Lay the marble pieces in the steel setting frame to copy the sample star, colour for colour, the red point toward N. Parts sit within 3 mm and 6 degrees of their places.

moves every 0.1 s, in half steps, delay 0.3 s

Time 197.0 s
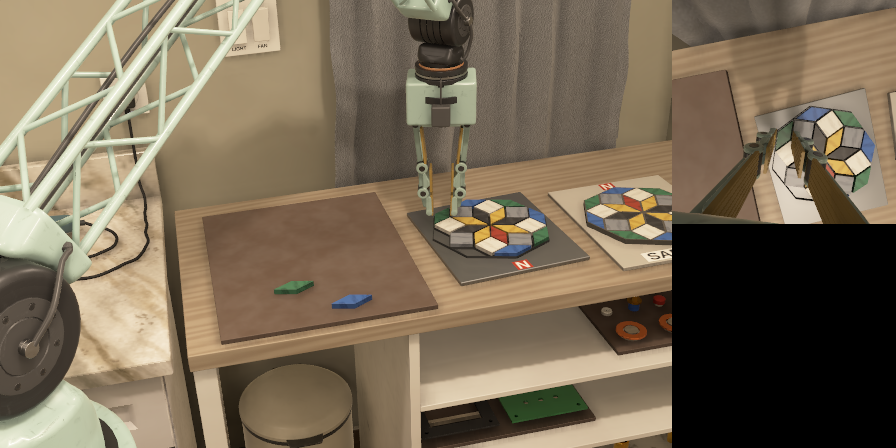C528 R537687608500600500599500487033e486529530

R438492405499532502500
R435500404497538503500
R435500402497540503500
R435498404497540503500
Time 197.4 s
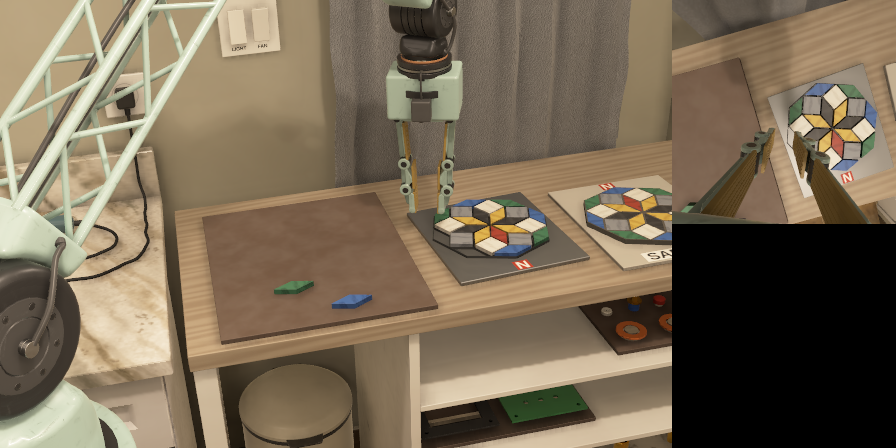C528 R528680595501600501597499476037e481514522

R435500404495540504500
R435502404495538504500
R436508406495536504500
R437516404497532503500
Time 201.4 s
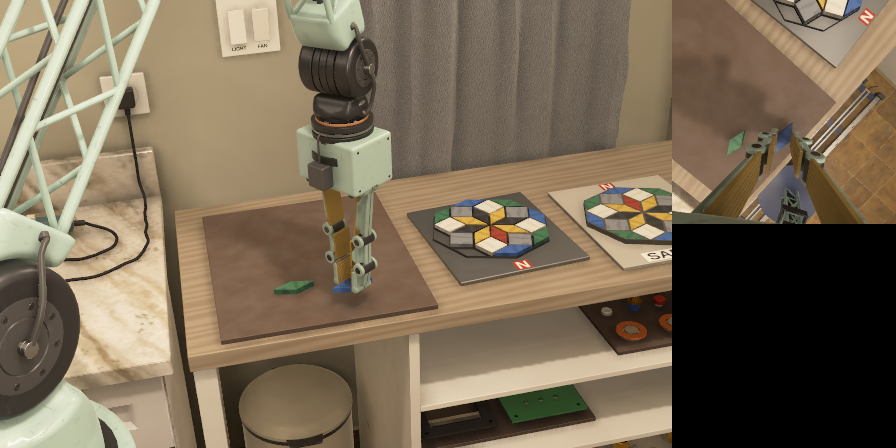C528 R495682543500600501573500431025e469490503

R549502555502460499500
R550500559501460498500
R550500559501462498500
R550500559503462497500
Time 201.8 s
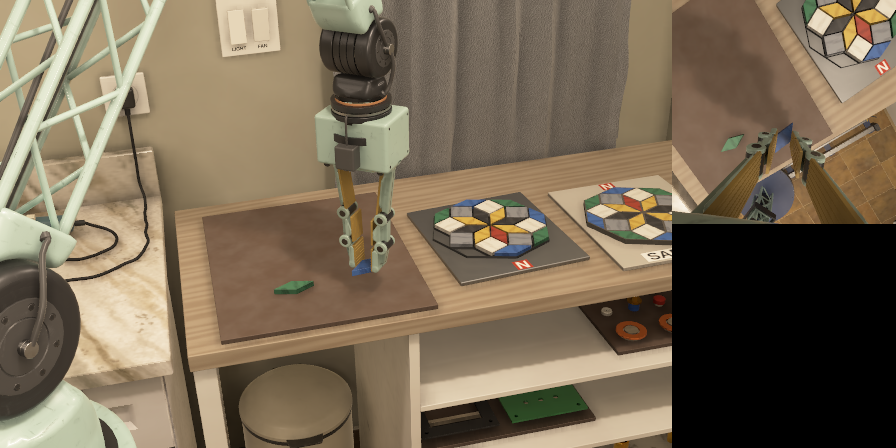C528 R502680552499600499590500456025e471492504

R552502558504460499500
R551500556504460499500
R551502556503460497500
R549500557503460497500
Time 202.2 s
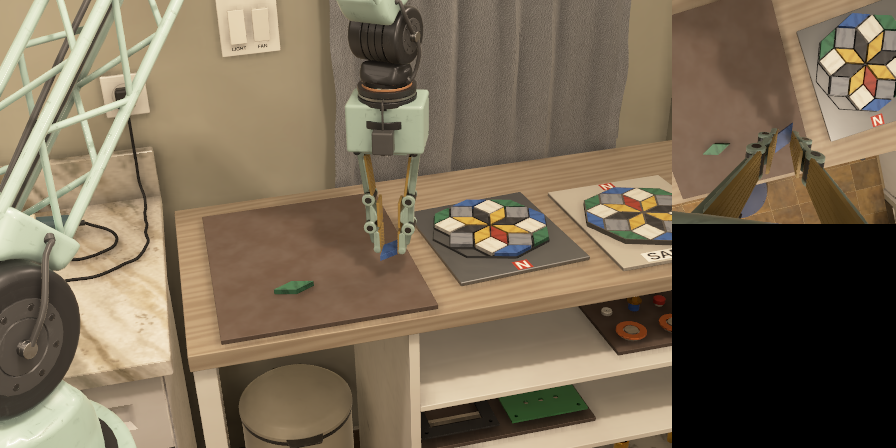C528 R513680565499600499599501483025e476498509

R550502559503460497500
R548504557501460498500
R546510551501460498500
R538518545503462497500
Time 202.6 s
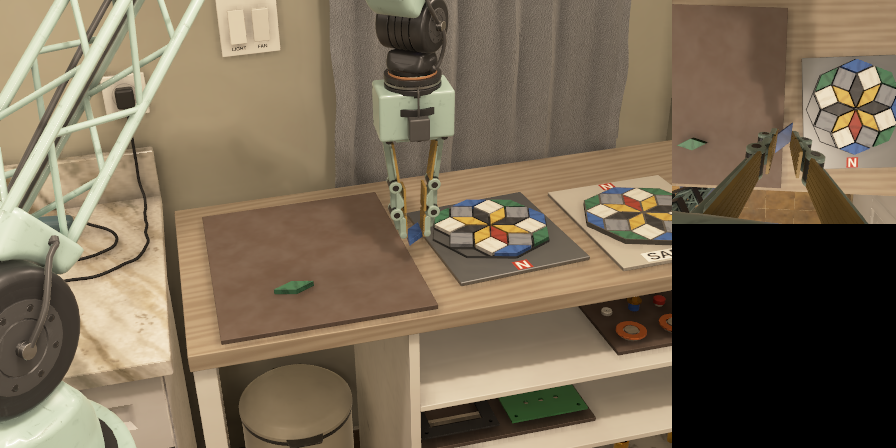C528 R523680577499600499599501513025e480505514

R531526535504462499500
R519530524504464499500
R512528513504468499500
R504520505503480497500
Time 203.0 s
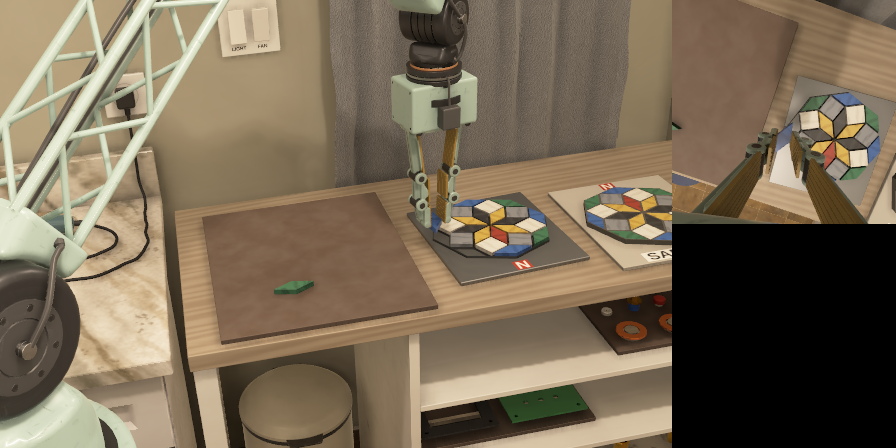C528 R532681588499600498591501541025e485514519

R501510502
hold
R500500500500500500500
hold
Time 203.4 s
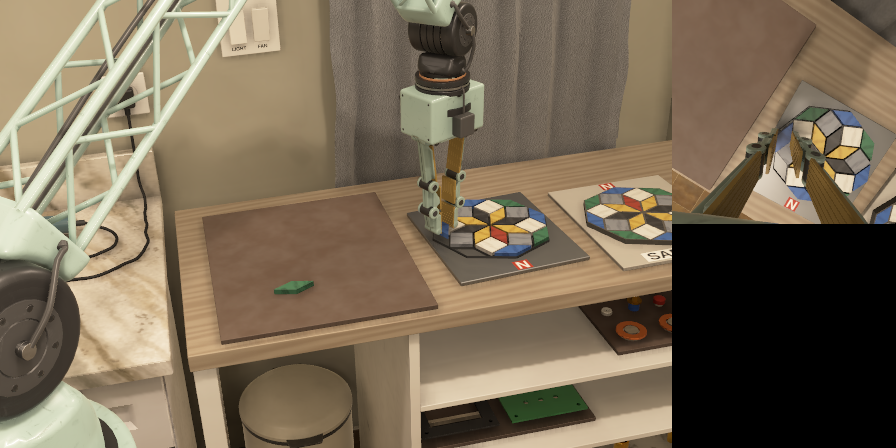C528 R535687591499600500580501561025e487520522

hold
R500504500
R500508500
R500510500
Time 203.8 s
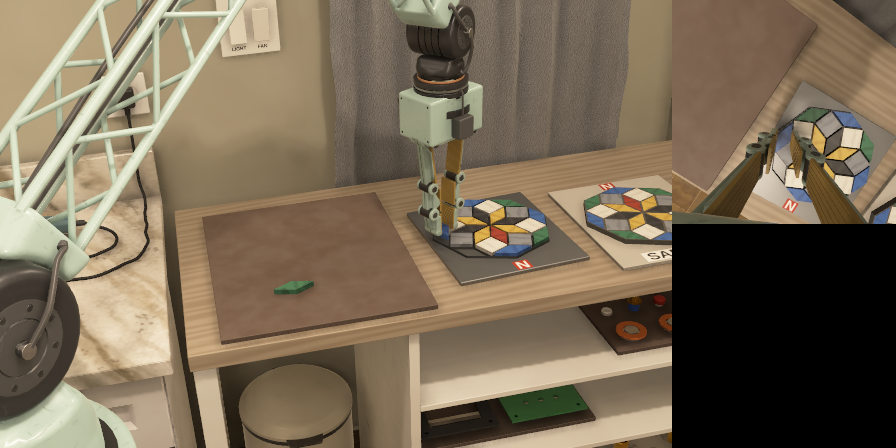C528 R535687591500600500579500561025e487520522

R500510500
R500508500
hold
hold
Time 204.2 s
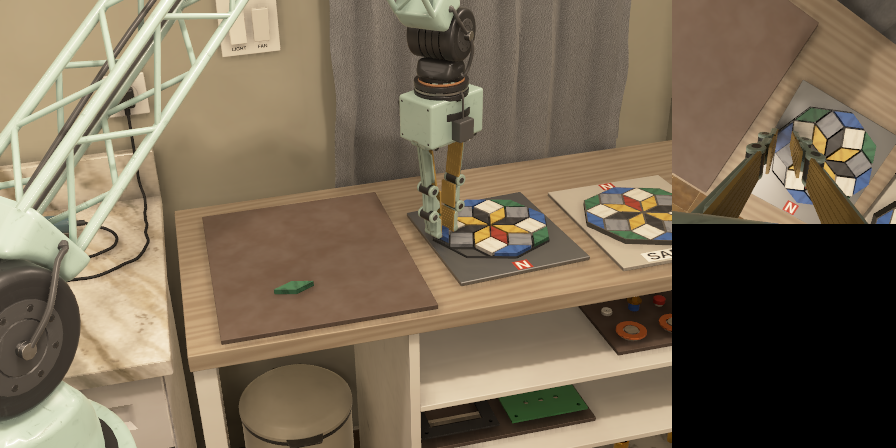C528 R535689591500600500579500561025e488521523

R500502500500500500510
R500502500500500500505
hold
hold
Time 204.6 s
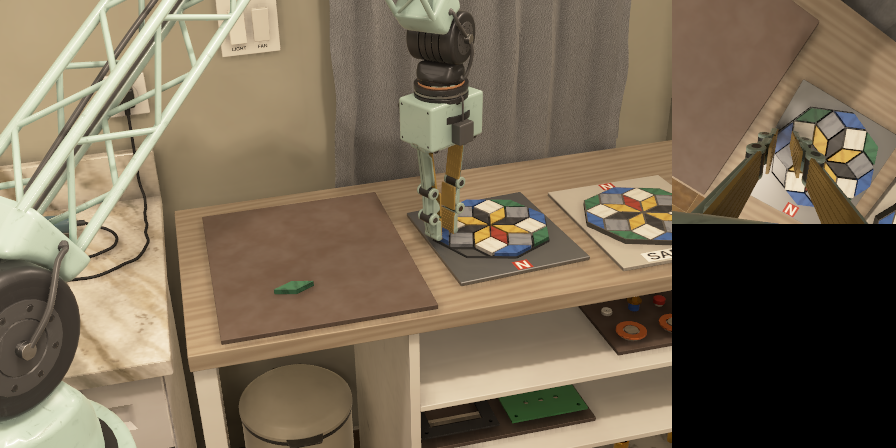C528 R535690591500600500579500561025e488521523

hold
hold
R500494500
R498486501500500500506
R493468496500498500500
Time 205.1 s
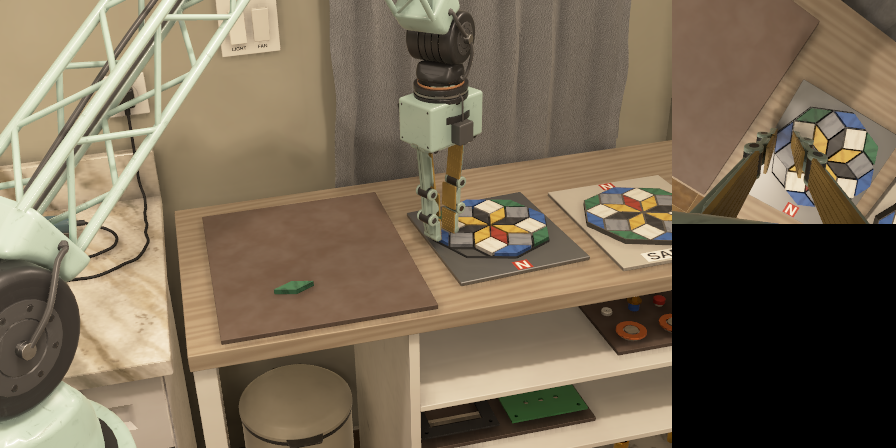C528 R535690591500600500579500561030e488521523

R483456490500494500500
R458456477500488500500
R434468465500480500500
R414482454498472501500
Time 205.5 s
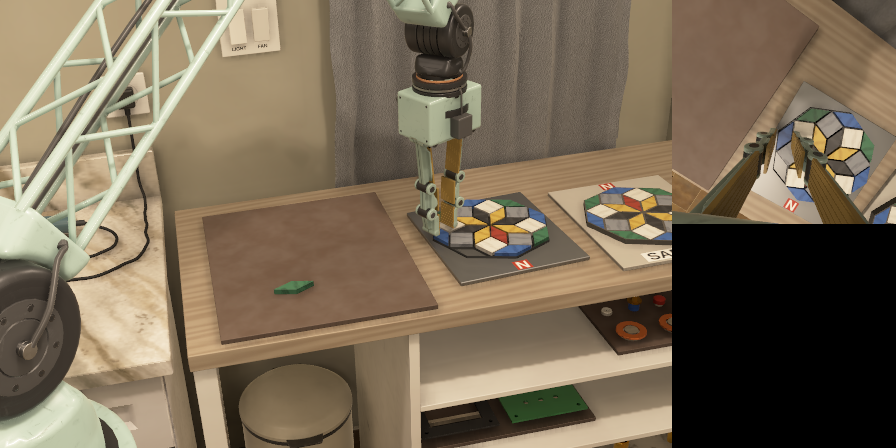C528 R534686591500600500579500562034e487519522

R404492448498464501500
R397500446497460503500
R399500444497460503500
R399500446497460503500
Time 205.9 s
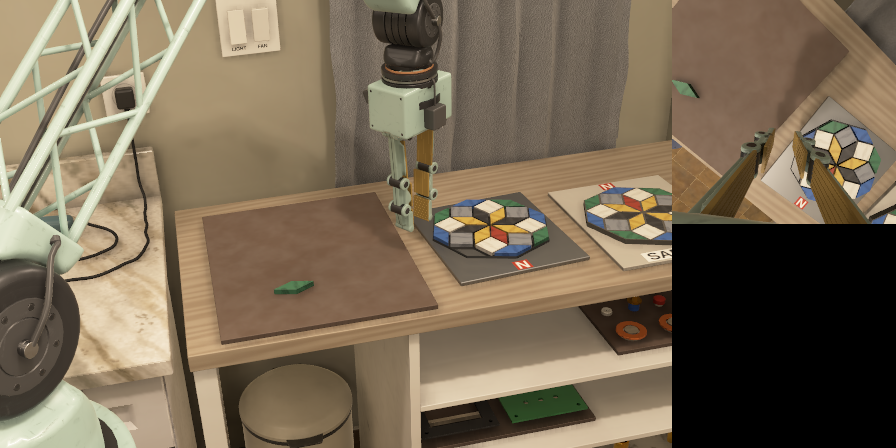C528 R520680583501600501568498574037e479507517

R399500446497460503500
R399504446497460503500
R399508446497462503500
R402516449497466503500
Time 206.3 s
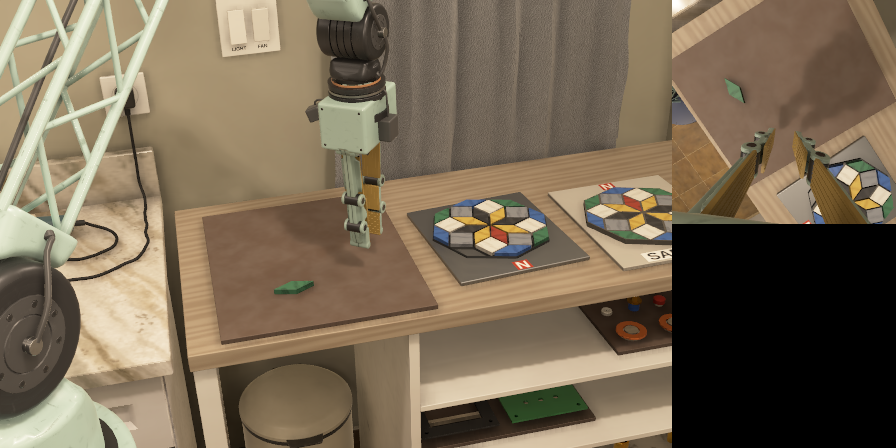C528 R499680571502600502543498590037e468497513

R412522454497470503500
R433528463497478505500
R455528475497486505500
R480520487
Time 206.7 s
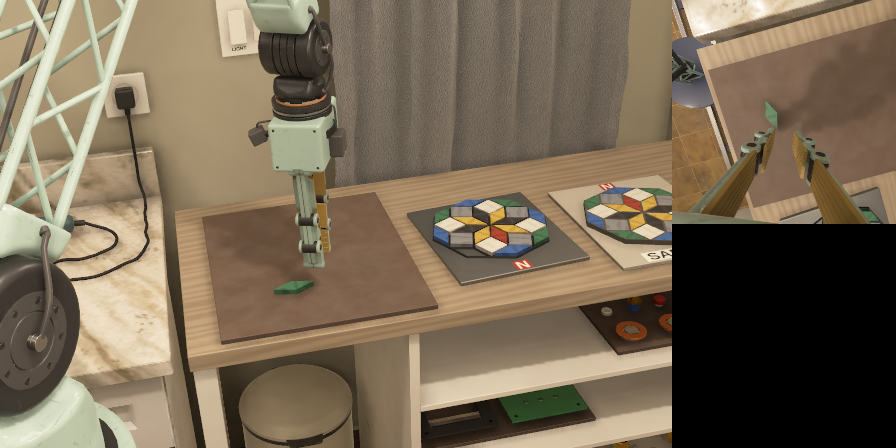C528 R478682560502600502518498598037e457491511

R493512496
hold
hold
hold
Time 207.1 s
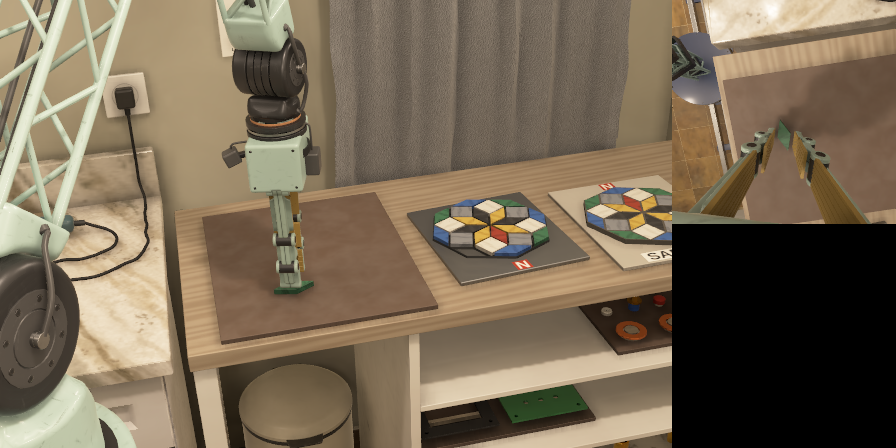C528 R470687555501600501509499600037e453492514

hold
R500506500
R500512500
R500514500
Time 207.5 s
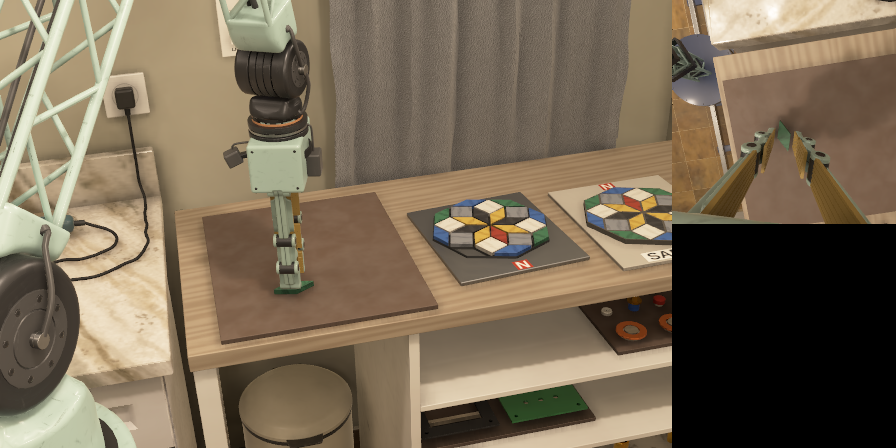C528 R470687555500600500510500600037e454492514

R500514500
R500510500
R500508500
R500504500
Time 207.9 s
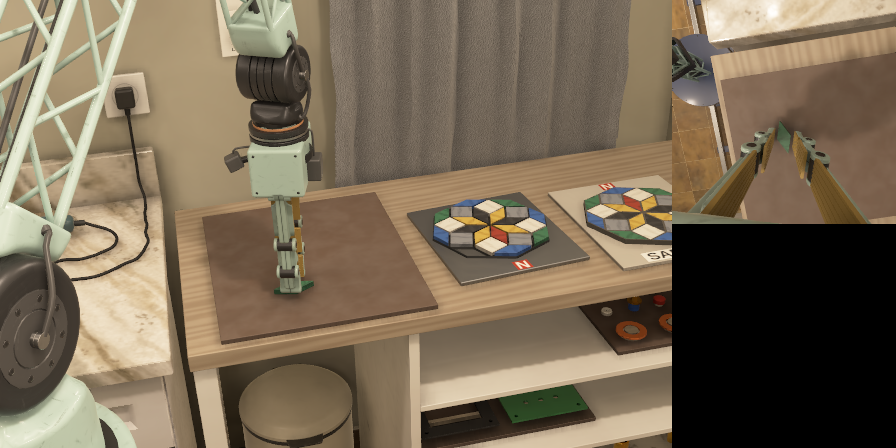C528 R470689555500600500510500600037e454494516

R500502500500500500486
hold
hold
hold
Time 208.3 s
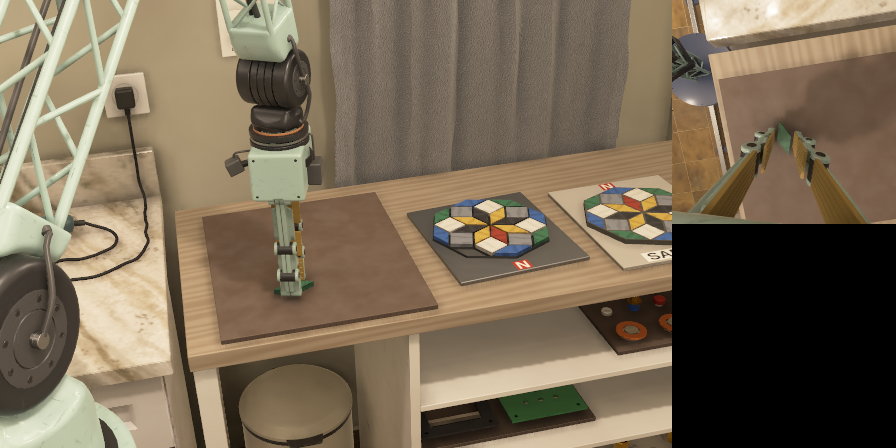C528 R470691555500600500510500600037e455495517

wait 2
R500494500500500500495
R502484501
R511468503500502500500
R527456507500504500500
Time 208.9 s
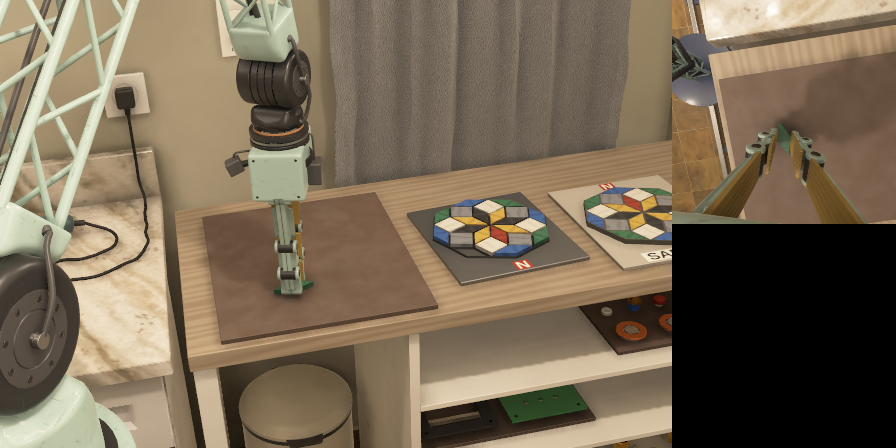C528 R470691555500600500510500600026e455495517

R556454515500512500500
R584464524500520500500
R602482529498528501500
R611494531500536500500
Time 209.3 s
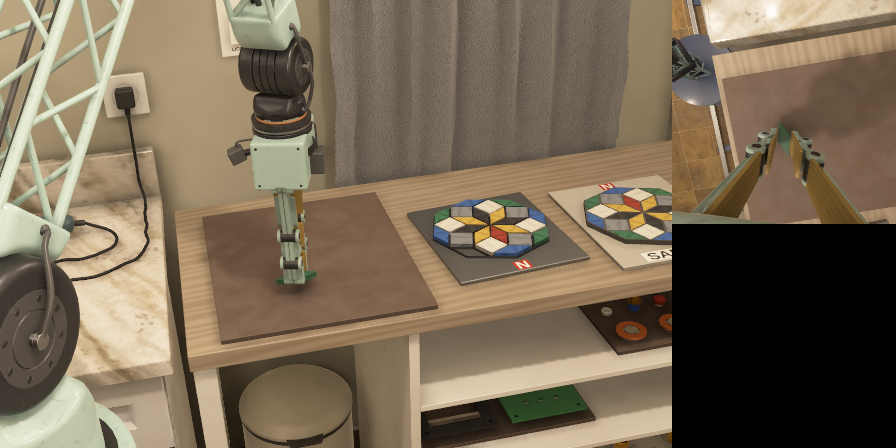C528 R473685556500600500511500599026e454491513

R613502530501540498500
R613502530501540496500
R610500529501540496500
R613502530501540496500
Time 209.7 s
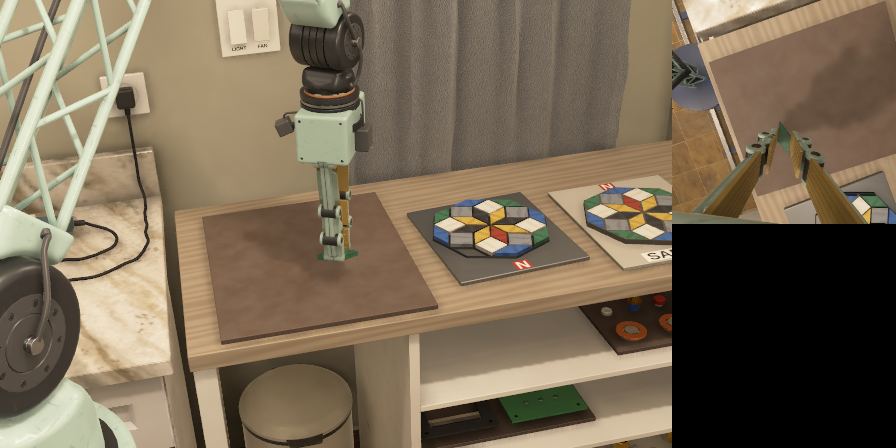C528 R492679561498600499530501595026e465493510

R613504530503540495500
R611510531503538495500
R609518531501534496500
R606528530501530496500
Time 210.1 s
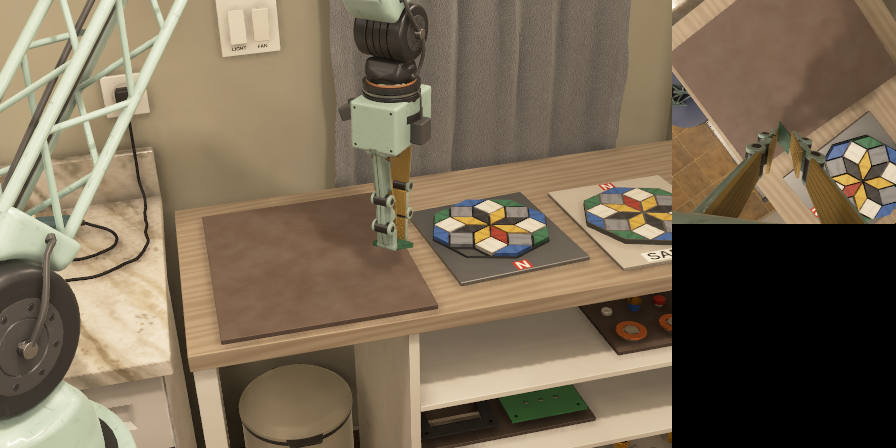C528 R515679568498600500556502583026e477500510

R586532523503522495500
R561528516503514495500
R532520510
R512512505503502495500
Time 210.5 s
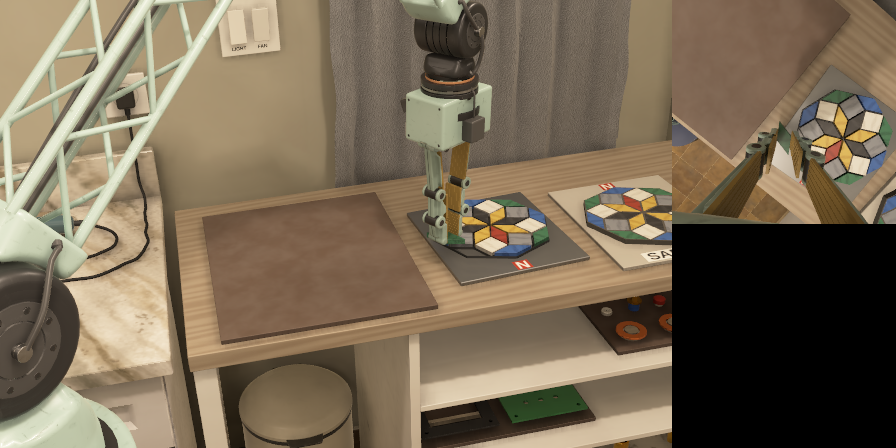C528 R538683575498600499575502566026e490511513

hold
hold
hold
hold
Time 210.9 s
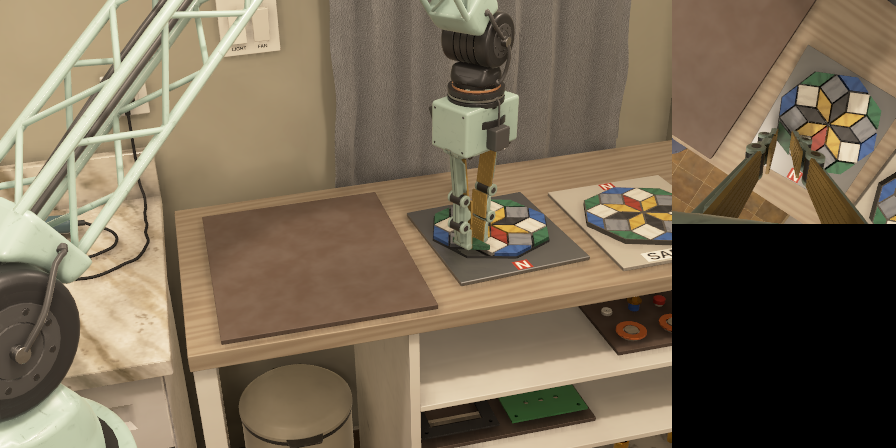C528 R546687577499600500579501561026e495517514

R500506500
R500510500
R500512500
R500510500
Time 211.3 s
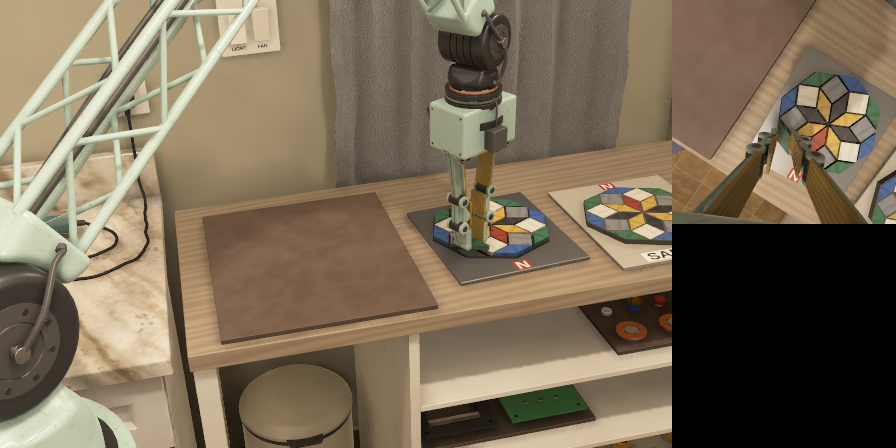C528 R546687577500600501579500561026e495517514

R500508500
R500506500
hold
hold
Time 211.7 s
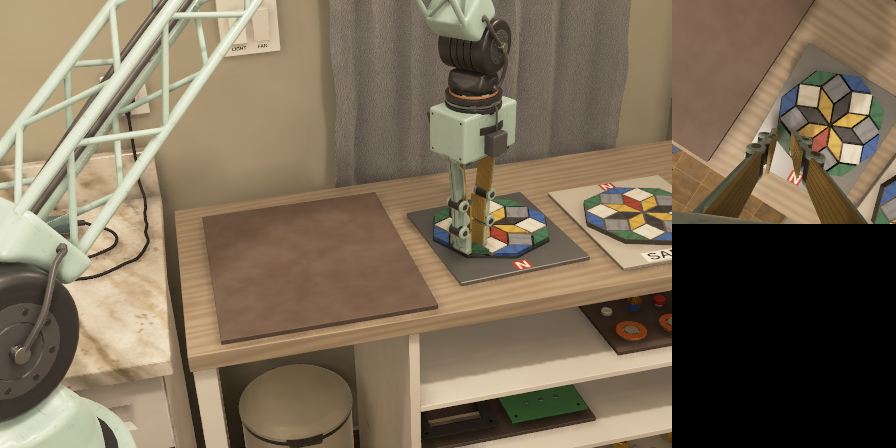C528 R546689577500600501579500561026e495518515

R500500500500500500510
R500500500500500500505
hold
hold
hold
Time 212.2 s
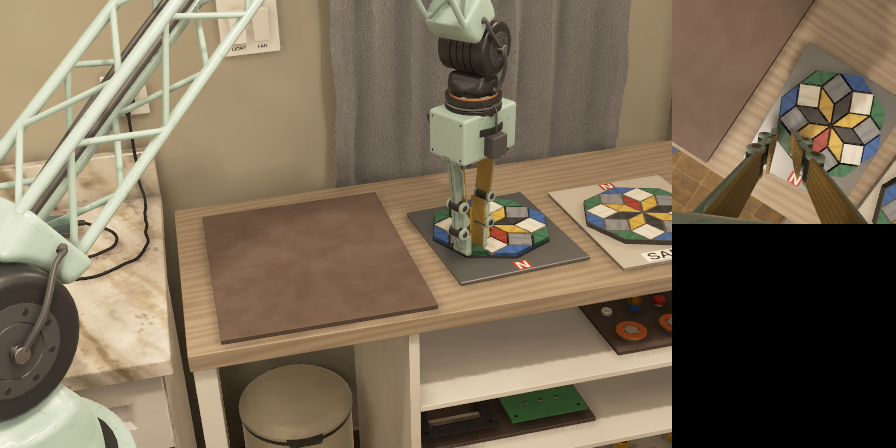C528 R546690577500600501579500561027e495518515

hold
R500488500
R500468500500500500540
R500432500500500500540
R502404499500502500540
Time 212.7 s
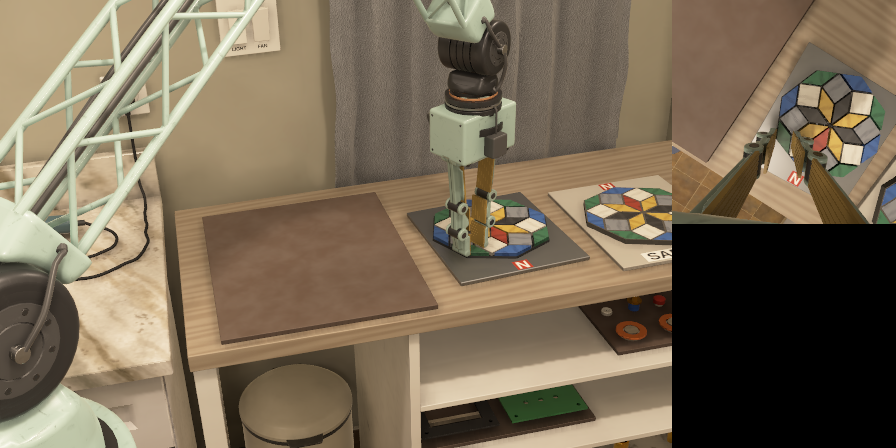C528 R546690577500600501579500561031e495518515

R508386498500506500540
R513384496498510501540
R521390494499518502540
R531400491499524502540
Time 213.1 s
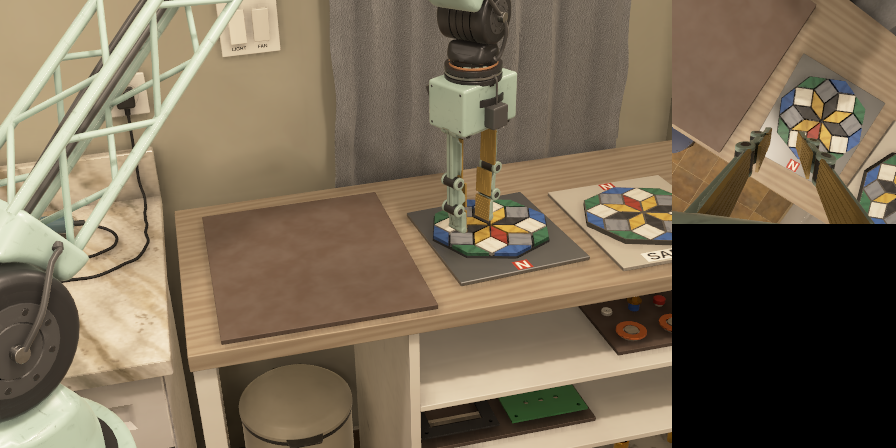C528 R546678577500600501579499561049e492511511

R540432488499530502540
R543466490497534503540
R543492490496536501540
R540500488498532501540
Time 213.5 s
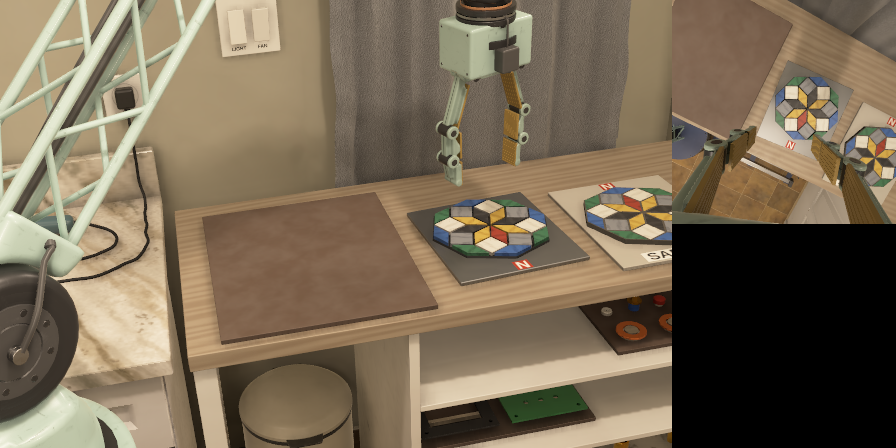C528 R552652576501600502587499549114e488500502

R531500491499524498500
R523502493499518498500
R513500496499510498500
R508502498500506500500
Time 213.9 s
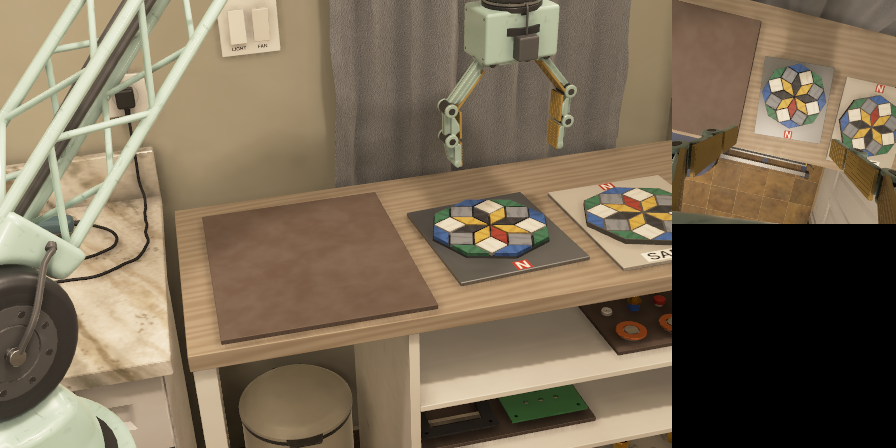C528 R560650573499600500597500526171e492502500

hold
hold
hold
hold
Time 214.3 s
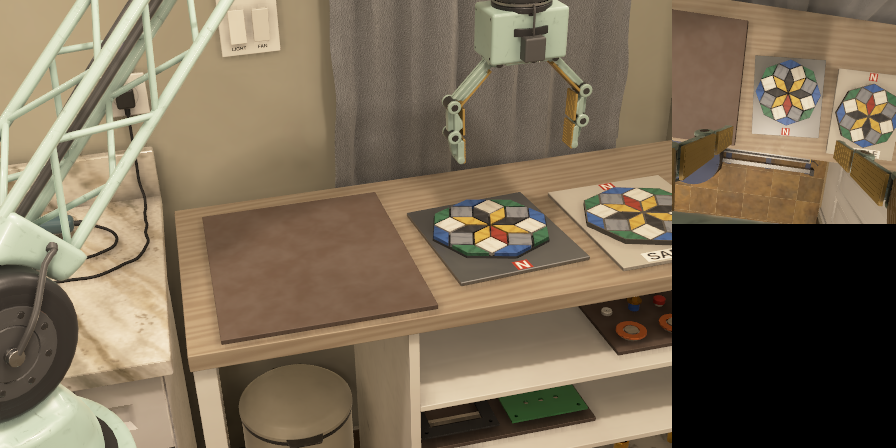C528 R563650573500600500598500519176e494503500

hold
hold
hold
hold
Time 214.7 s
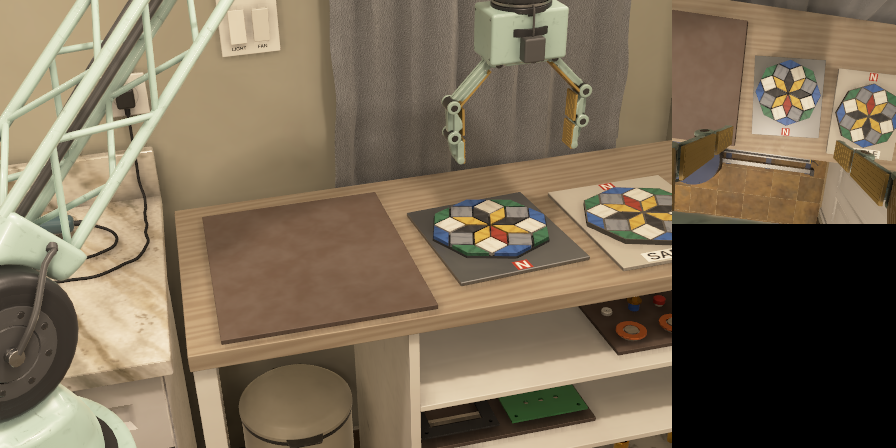C528 R563650573500600500598500519176e494503500

hold
hold
hold
hold
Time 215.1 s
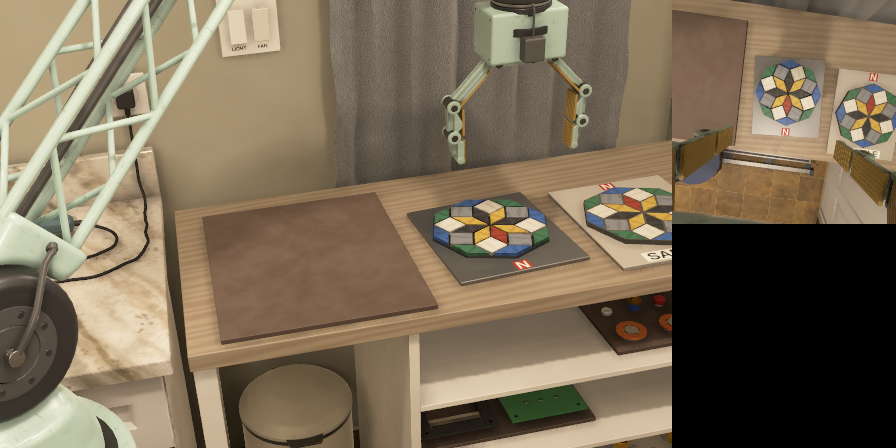C528 R563650573500600500598500519176e494503500

hold
hold
hold
hold
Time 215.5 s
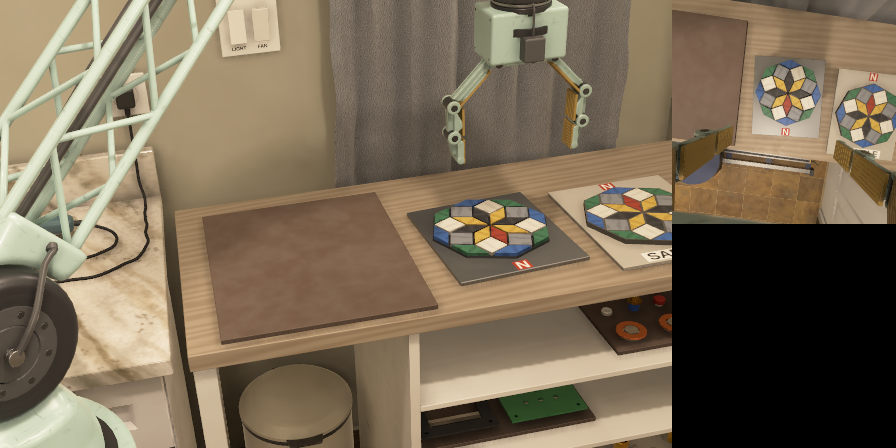C528 R563650573500600500598500519176e494503500

done
